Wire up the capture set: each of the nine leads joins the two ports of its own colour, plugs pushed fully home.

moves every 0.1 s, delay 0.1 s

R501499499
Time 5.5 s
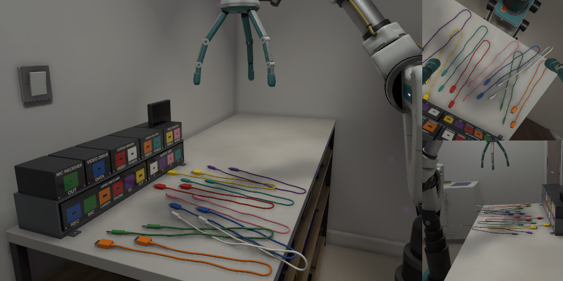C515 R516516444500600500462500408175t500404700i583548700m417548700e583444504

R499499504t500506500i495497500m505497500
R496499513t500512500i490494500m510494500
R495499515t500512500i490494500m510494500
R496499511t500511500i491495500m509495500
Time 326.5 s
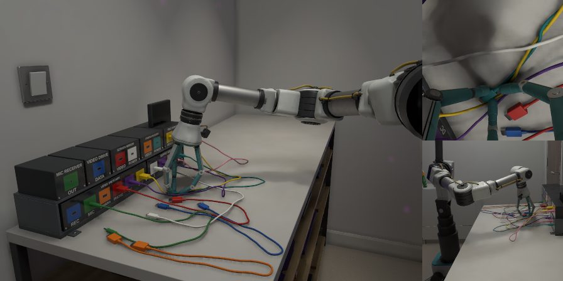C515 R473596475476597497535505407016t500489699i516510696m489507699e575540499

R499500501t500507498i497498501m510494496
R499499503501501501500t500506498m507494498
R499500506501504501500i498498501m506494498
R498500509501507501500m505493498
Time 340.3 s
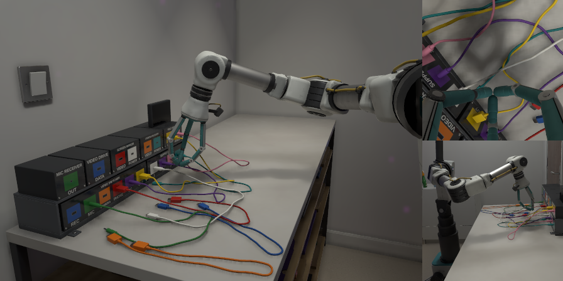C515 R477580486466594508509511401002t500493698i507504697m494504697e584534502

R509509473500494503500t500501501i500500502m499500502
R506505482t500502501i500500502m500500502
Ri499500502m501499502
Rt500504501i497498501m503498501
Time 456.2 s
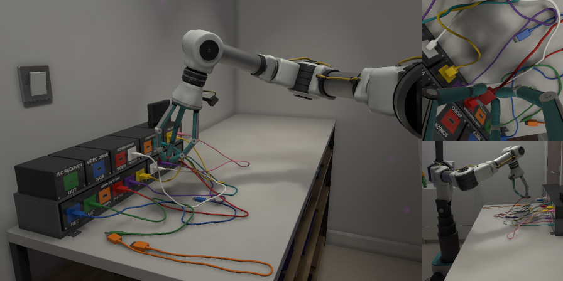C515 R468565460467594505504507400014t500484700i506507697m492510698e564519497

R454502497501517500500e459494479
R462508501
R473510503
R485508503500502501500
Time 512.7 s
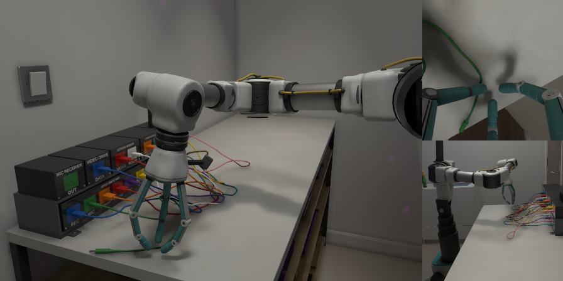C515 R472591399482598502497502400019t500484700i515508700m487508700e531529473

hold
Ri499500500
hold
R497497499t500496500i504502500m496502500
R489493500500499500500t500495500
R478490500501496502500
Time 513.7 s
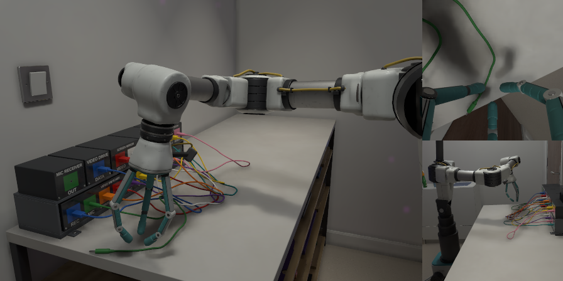C515 R460586400476597502509504401027t500480700i517510700m483510700e528526470

R462491501503488507500
R472496501502493504500
hold
R494499499
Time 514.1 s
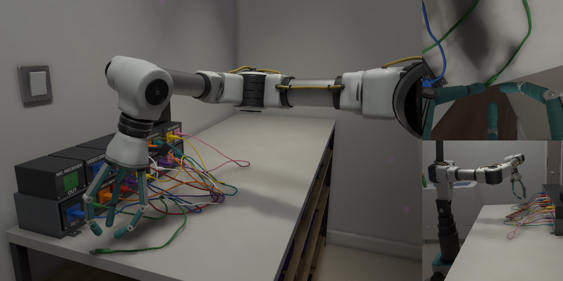C515 R447583401469595501522509403027t500480700i517510700m483510700e526525467

R499499499500500501500
hold
R501499499
R501500499
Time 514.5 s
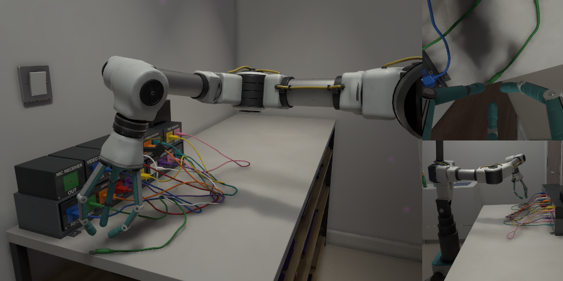C515 R446583401468595501522509403027t500480700i517510700m483510700e526525467

R501506499500499496500
R500513499500497491500
R499520500500497489500
R498523500500497490500
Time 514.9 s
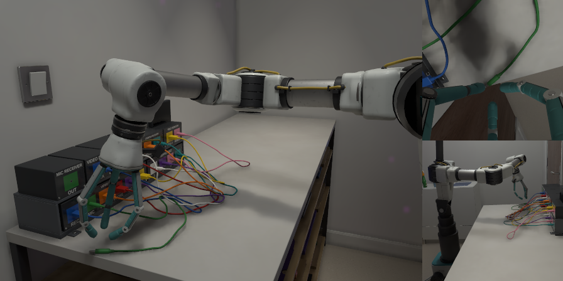C515 R446585401472596501523508403027t500480700i517510700m483510700e526526466

R500522500500498494500
R500519500500499497500
R501514499
R501509499t500503500i497498500m503498500
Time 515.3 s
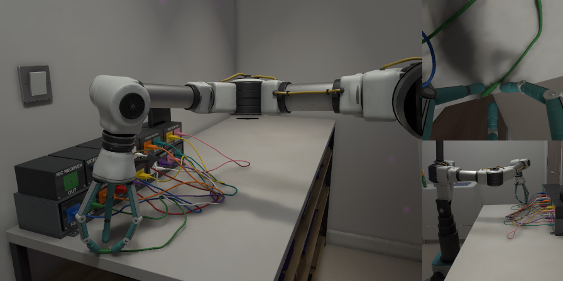C515 R446594401481598500527505404027t500480700i517510700m483510700e524530463

R501505499t500505500i495497500m505497500
R500505500t500505500i496498500m505497500
R499505501t500505500i496498501m505497500
R499506502t500505500i497499501m505497500
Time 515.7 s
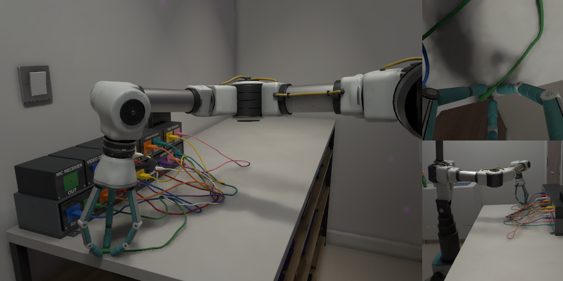C515 R446595401481598500527505404016t500485700i511506698m488507700e524530463

R500507502t500506500m505497500
R500509501t500500499i499498502m505497500
R500510500t500502499i502499501m503498499
Rt500506498i497496499m508495496
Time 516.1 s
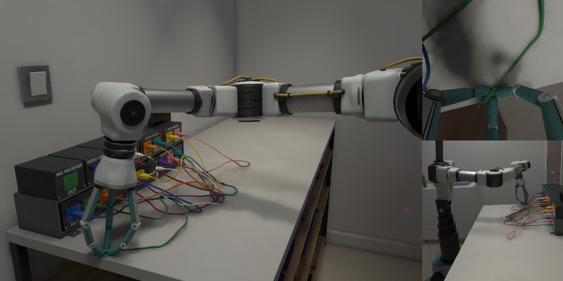C515 R446596401480598500527505404008t500487700i506505698m491505700e524531463

R500510501t500512497i492494497m514493494
Rt500515496i489492496m516491493
Ri489492496
Rt500513496
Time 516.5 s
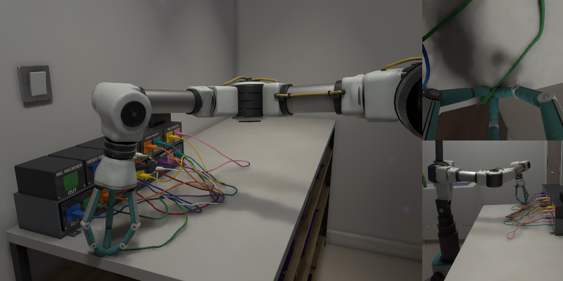C515 R446596402480598500527505404005t500488699i505505697m495505699e524531463

hold
hold
R501504499499501499500
R501499499498502500500
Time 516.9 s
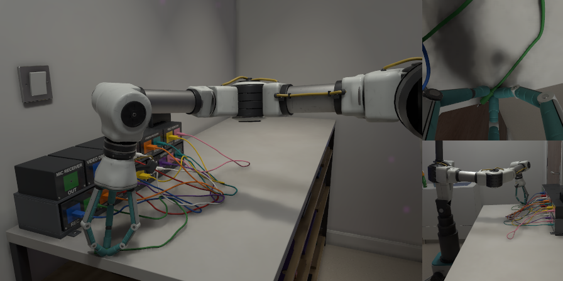C515 R446596402480598500527506404004t500489699i505505697m495505698e524531463

R500498498498508501500
R500498496499513502500
R499498493502518502500
R498498491504520502500t500511497i491493496m509492496
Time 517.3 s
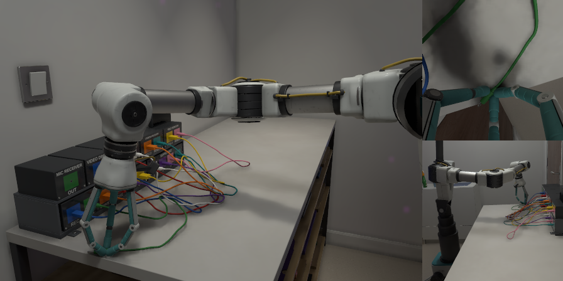C515 R446596401479598501514505401004t500489699i505505698m496505698e524531463

R497499490506520502500t500509498i493494497m507493497
R497499491506520502500
R497499492508519501500t500509497
R497499492508518501500
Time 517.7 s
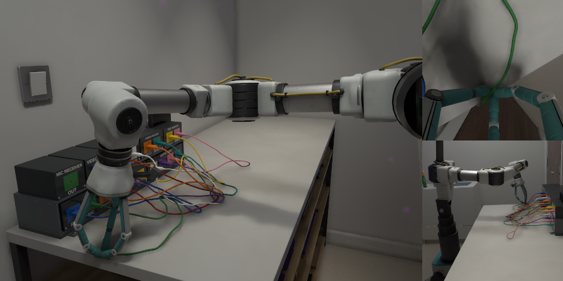C515 R445596399479597513491512401005t500489700i505505698m496505699e519529456

R498499493506512500500
R500499496
hold
hold
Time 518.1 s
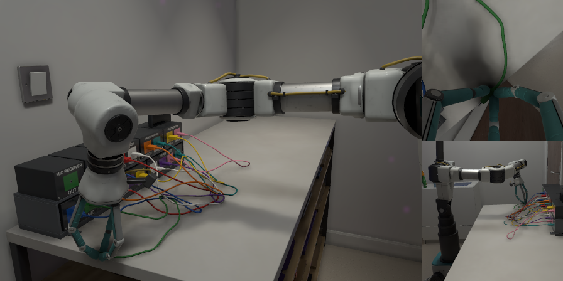C515 R444596398481596520480517403005t500489699i505505698m496505699e517527451

hold
hold
R500500497505503499500t500508497i495496498m505494497
R499501495508505498500t500506498i497497499m503495498
R498502493510506497500i498497499m502496498
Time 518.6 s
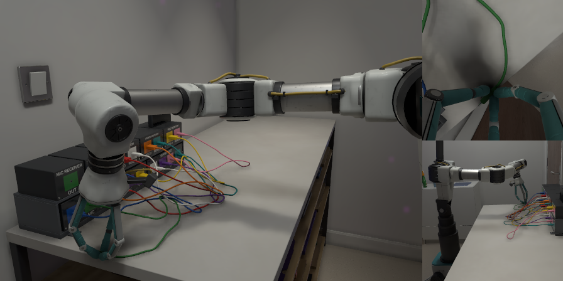C515 R444596399481596523479519404005t500489699i505505698m495505699e515527448

R498503494509505497500t500505498i499498499m502496499
R499505495508503497500
R499505497507501497500i498498499
R500506498
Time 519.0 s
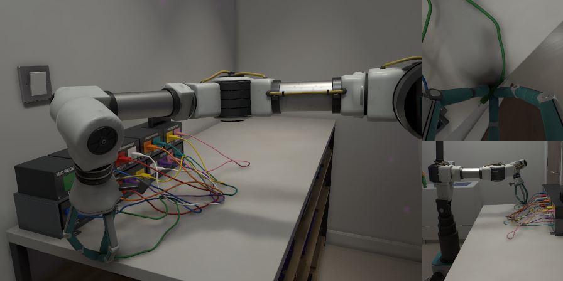C515 R444596398486593534475530408006t500487699i506505698m495505699e512525440

R500506498
Ri499498500m502497499
R500504499
hold
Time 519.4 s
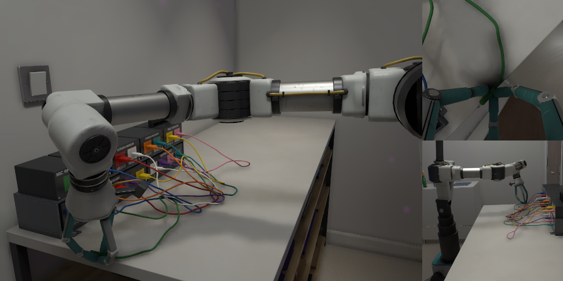C515 R444597398488592537475533409006t500487699i506505698m495505699e511525438

hold
R501503499t500511497i494495497m506494497
Rt500517495i487491494m513490494
R500502499t500519493i484489492m516488492
R500500499
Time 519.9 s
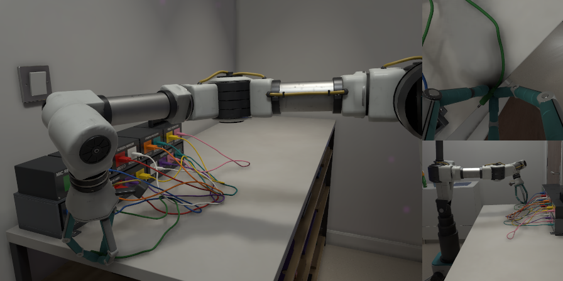C515 R444597398488592537475533409005t500487699i505505697m496505698e511525438

R500496499m515488492
R501491499
R501483502t500515495i488491494m512489494
R501476506499500501500t500513496i491492496m509490495
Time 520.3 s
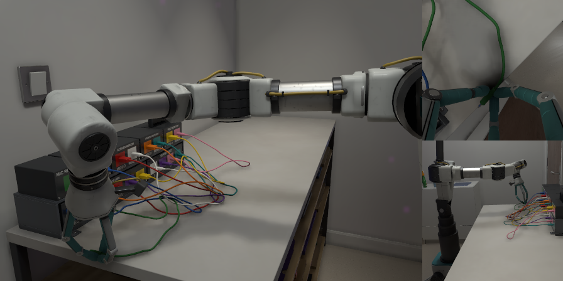C515 R444595398488592536475533409004t500488699i505505697m496505698e511524439

R500469512496501503500
R500464518492502504500
R499461522488503506500
R498461525485503507500
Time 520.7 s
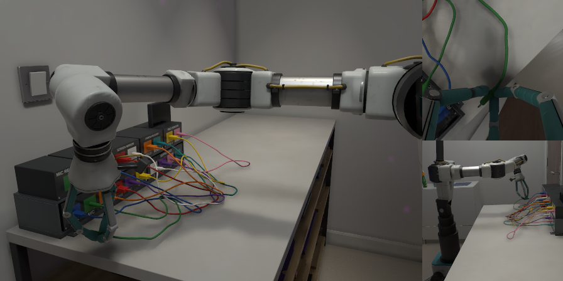C515 R443586402485594531473526407005t500488699i505505698m496505698e513521444

R495463528485503507500
R493465530486503507500
R489470530489502505500
R486475529493501504500
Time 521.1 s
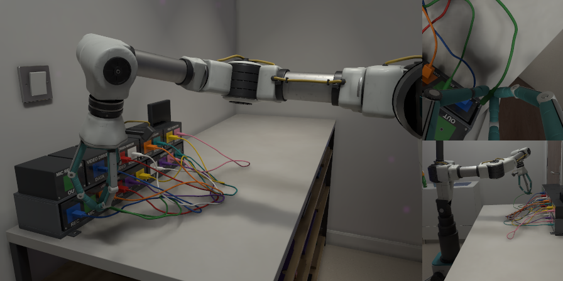C515 R441574411478596515468508405005t500488699i505505698m496505698e520518459

R484483524
R485491519
R490496510m508489496
hold
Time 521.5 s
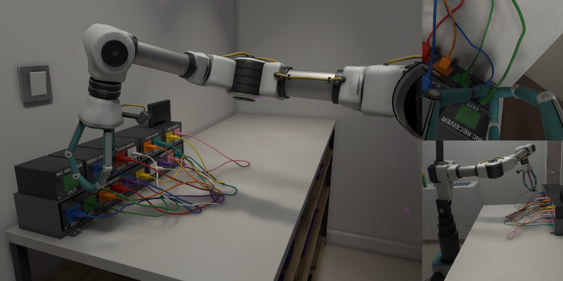C515 R435569420476596511468503405005t500488699i505505698m496505699e523516463

R499499500
hold
hold
R496499501501499502500
R493499503
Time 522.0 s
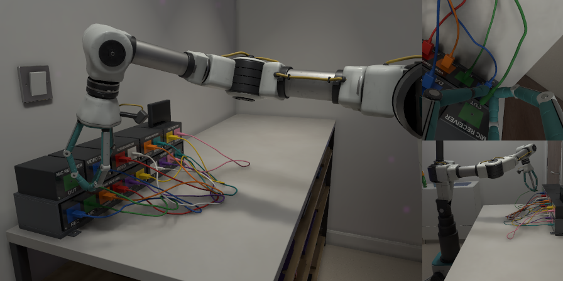C515 R434568420475596511468503405005t500488699i505505698m495505699e523516463

R491499504501499502500
R491499503
R493499502
R494499501
